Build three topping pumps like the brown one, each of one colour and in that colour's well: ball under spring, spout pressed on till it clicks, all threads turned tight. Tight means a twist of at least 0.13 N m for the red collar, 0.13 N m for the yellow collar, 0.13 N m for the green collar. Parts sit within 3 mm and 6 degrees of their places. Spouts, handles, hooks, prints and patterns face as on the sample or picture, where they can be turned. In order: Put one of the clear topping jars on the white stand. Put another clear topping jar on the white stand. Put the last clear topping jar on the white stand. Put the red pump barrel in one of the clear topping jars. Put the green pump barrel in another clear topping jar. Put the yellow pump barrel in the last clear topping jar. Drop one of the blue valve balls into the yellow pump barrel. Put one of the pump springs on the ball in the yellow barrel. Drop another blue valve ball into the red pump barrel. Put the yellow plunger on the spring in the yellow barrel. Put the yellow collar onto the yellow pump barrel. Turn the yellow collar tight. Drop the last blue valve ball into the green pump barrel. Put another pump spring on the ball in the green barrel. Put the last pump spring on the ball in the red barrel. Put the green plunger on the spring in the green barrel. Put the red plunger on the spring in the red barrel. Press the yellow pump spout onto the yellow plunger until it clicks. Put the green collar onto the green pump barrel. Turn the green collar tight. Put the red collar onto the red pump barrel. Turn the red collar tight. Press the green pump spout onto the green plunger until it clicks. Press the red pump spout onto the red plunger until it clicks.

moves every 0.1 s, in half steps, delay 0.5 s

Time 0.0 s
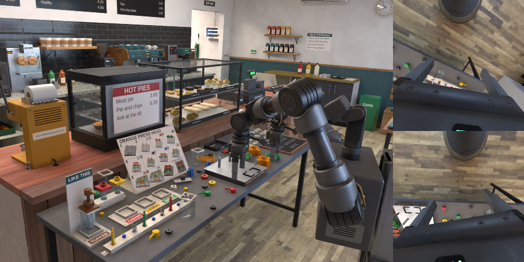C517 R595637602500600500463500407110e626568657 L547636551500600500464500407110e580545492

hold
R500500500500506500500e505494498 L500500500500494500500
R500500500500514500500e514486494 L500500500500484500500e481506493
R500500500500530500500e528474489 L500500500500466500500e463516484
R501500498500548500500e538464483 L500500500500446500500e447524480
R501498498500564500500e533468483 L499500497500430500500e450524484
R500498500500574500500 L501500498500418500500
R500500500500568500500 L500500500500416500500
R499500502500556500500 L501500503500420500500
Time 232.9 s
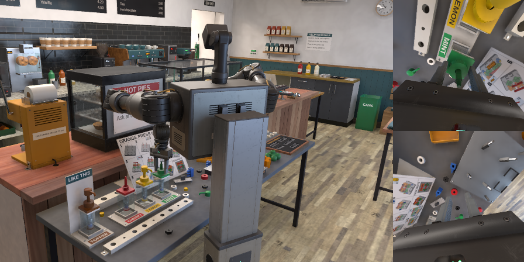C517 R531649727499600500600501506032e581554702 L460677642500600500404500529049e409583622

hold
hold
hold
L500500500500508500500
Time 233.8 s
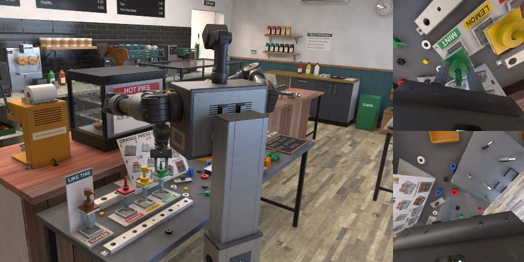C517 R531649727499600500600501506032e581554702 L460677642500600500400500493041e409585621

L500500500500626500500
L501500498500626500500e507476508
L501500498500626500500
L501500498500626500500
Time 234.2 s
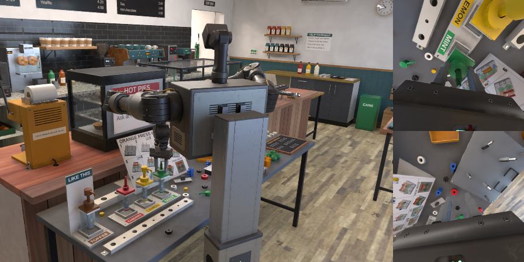C517 R531649727499600500600501506032e581554702 L460677642500600500413500549041e409582622

L501500498500624500500
Re500500500 L501500498499624502500e513478509
L501500498499626502500
L501500498497626501500
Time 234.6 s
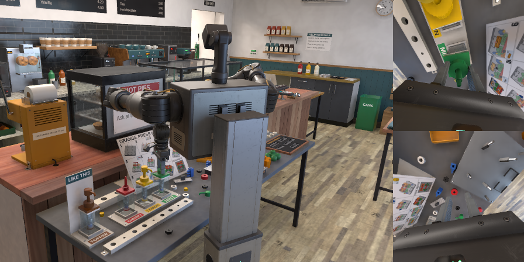C517 R531649727499600500600501506032e581554702 L460677642500600500468500595041e410579623

L500500500500624500500e513478509
L498500499500626500500
L498500499500626500500
L498500499499626502500e503496504
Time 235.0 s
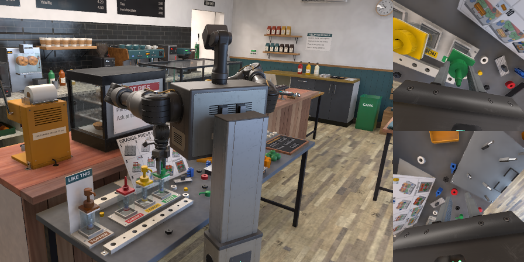C517 R531649727499600500600501506032e581554702 L460677642500600500557500582041e413573625

L498500499499624502500
L499502497500624500500
L501502498500624500500e499504502
L498500499499626502500
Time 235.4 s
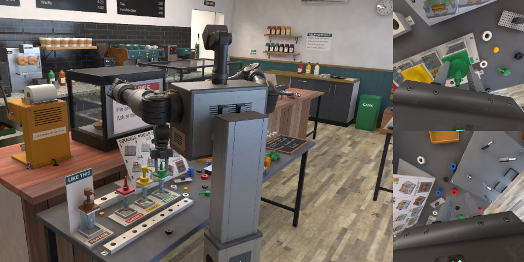C517 R531650727499600500600501506032e581554702 L460677642500600500597500523041e414570626

L498500499499626502500
L498500499500626500500e500502500
L499500497500624500500
L501500498500624500500
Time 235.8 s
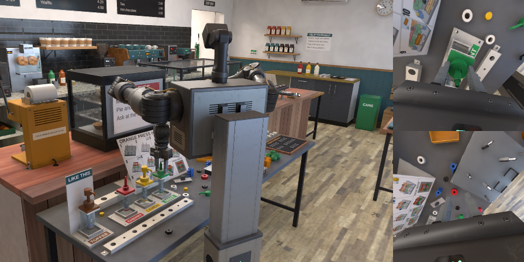C517 R531649727499600500600501506032e581554702 L460677642500600500583500444041e415569627

L498500499500624500500
L500500500500624500500
L500500500500618500500
L500500500500580500500
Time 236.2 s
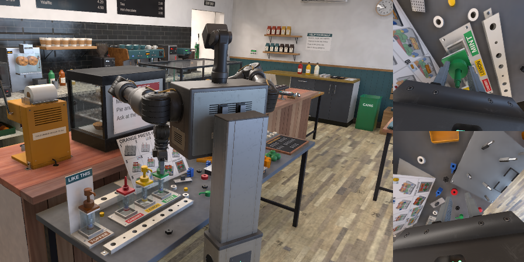C517 R531649727499600500600501506032e581554702 L460677642500600500514500401041e415569627

hold
hold
hold
L500500500499500502510
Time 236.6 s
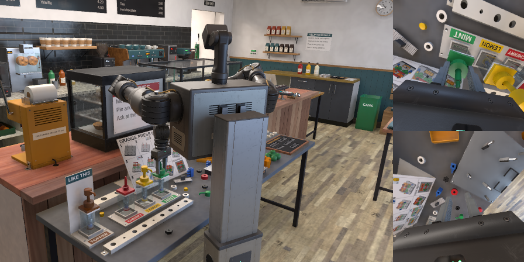C517 R531649727499600500600501506032e581554702 L460677642500600500437500422041e416567628

L500500500499500502508
hold
hold
L500500500500494500500
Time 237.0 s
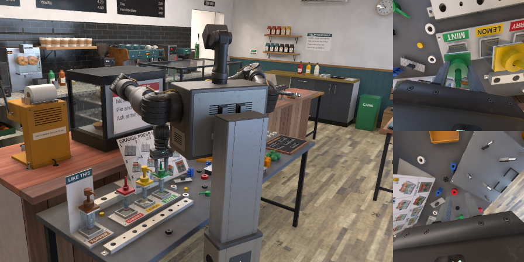C517 R531649727499600500600501506032e581554702 L460678642501600500414501449041e417565628

L500500500500456500500
L501500498500412500500
L499500497500384500500
Re500500500 L500500500502378501500e486518493
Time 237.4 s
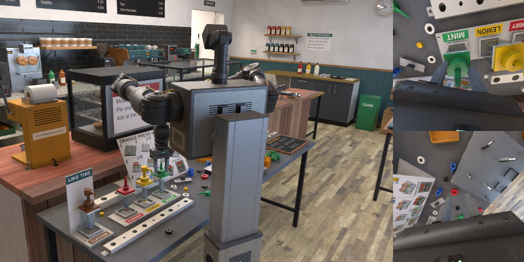C517 R531649727499600500600501506032e581554702 L460678642500600500414500449049e418565628

L500500500502378501500
L500500500500378500500
L500500500500378500500
L500500500500378500500e492520494
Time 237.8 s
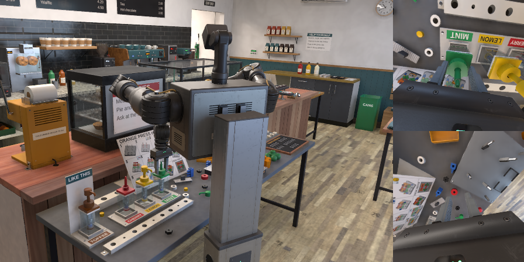C517 R531649727499600500600501506032e581554702 L460678642500600500438500421049e417567628

L500500500500378500500
L500500500500376500500
L498502499500376500500e490520493
L500498500502378501500
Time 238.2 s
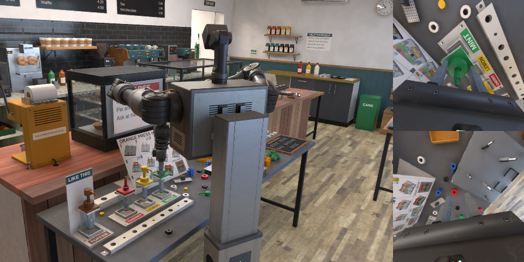C517 R531649727499600500600501506032e581554702 L460678642500600500514500401049e414571626

L500498500500378500500
L500498500500378500500
L499502497500378500500
L501500498500378500500e496514496
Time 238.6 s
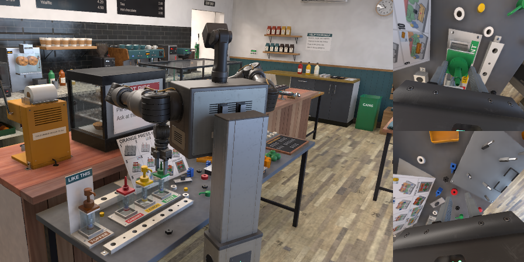C517 R531650727499600500600501506032e581554702 L460678642500600499582500443049e412575625

L500500500500376500500
L499500502500386500500
L500500500500424500500
L500500500500466500500
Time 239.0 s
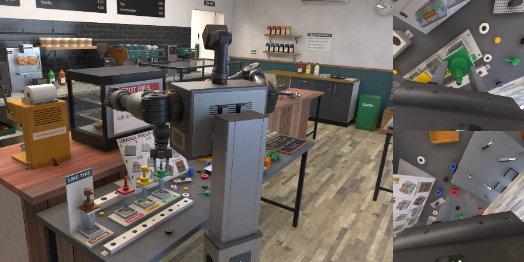C517 R531649727499600500600501506032e581554702 L460677642500600500598500520049e410579623

hold
L500500500500500500487
hold
hold
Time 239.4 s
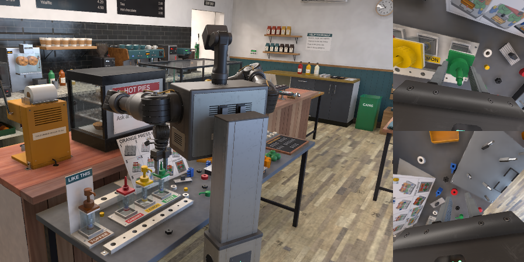C517 R531649727499600500600501506032e581554702 L460678642500600500556500583049e409582622

hold
L499500497500508500500
L499500497500544500500
L501500498500588500500
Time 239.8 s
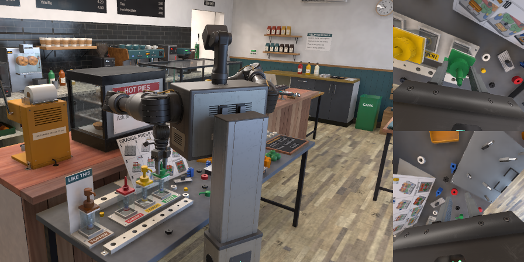C517 R531649727499600500600501506032e581554702 L460678642500600500549500587045e409583622

L500500500499616502500
L500500500499622502500e511478510
L498500499500622500500
L498500499500614500500
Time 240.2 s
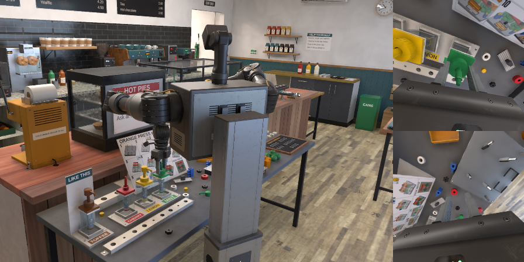C517 R531649727499600500600501506032e581554702 L460678642501600500553500585041e409583622

L501500498500578500500
L501500498500536500500
L501500498500508500500
L498500499
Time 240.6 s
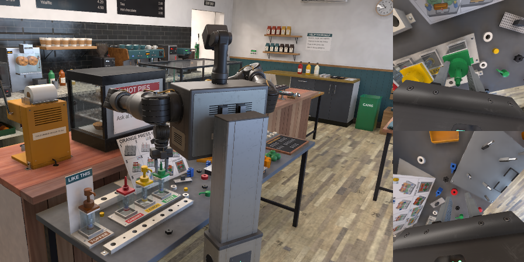C517 R531649727499600500600501506032e581554702 L460678642500600499596500528041e410581623

hold
L498500499500524500500
L500500500500568500500e510484507
L500500500499604502500
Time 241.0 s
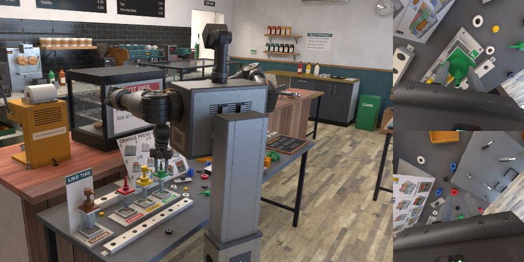C517 R531649727499600500600501506032e581554702 L460678642500600500599500483041e411578624

L500500500499620502500
L501500498500622500500
L499500497500622500500
L499500497500598500500
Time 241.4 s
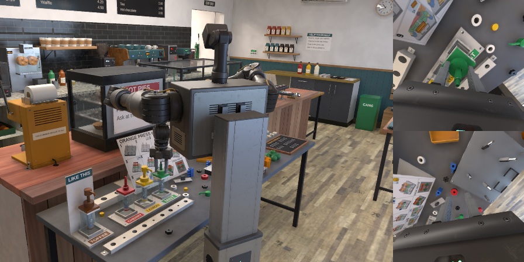C517 R531649727499600500600501506032e581554702 L460678642500600500597500474041e410578623

L499500497500558500500e506484505
hold
hold
hold
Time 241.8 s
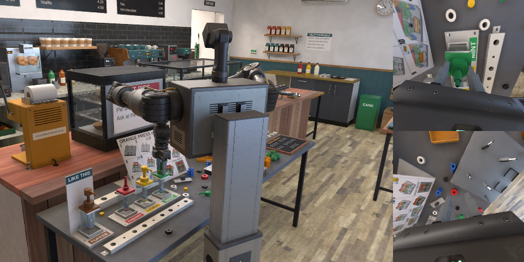C517 R531650728499600500600501506032e581553702 L460678642500600500551500414041e413574625

L503498499500496500500
L503496499500488500512
L503496499500486500500
hold
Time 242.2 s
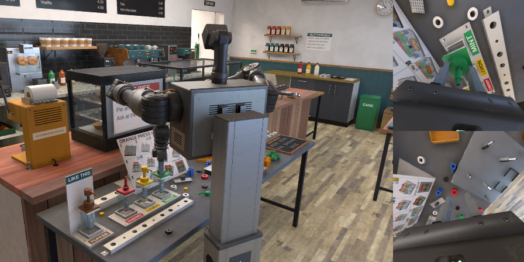C517 R531649727499600500600501506032e581554702 L460678642500600500521500402041e414571626

L498498499500496500500
L498500499
hold
L500500500
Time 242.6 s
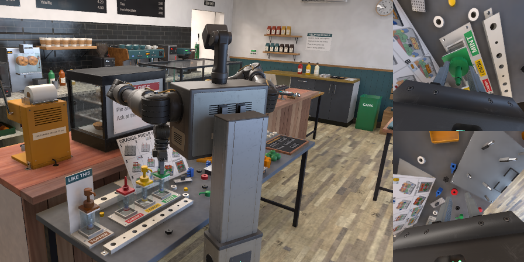C517 R531649727499600500600501506032e581554702 L460677642500600500526500403049e414571626

hold
hold
hold
L500490500
L500474500
